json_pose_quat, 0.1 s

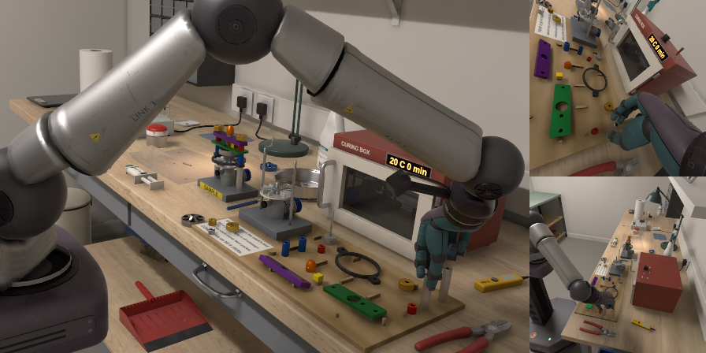R 581 -252 68, 0 0 -100, 64 77 0, 19, tips 15 30 125, 24 63 126, 6 65 126, -10 40 66, -21 39 60. Base. Camera -97 -702 456, 58 75 -31, 80 -59 7
{"arm": {"position": [0.581, -0.252, 0.068], "rotation": [0.002, -0.342, -0.940, 0.000], "gripper": 0.019, "thumb": [0.015, 0.030, 0.125], "index": [0.024, 0.063, 0.126], "middle": [0.006, 0.065, 0.126], "ring": [-0.010, 0.040, 0.066], "little": [-0.021, 0.039, 0.060]}, "base": [0.000, 0.000, 0.000]}

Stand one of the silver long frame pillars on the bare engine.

{"arm": {"gripper": 0.009, "thumb": [0.015, 0.036, 0.125], "index": [0.023, 0.057, 0.126], "middle": [0.006, 0.059, 0.125], "ring": [-0.010, 0.041, 0.066]}}
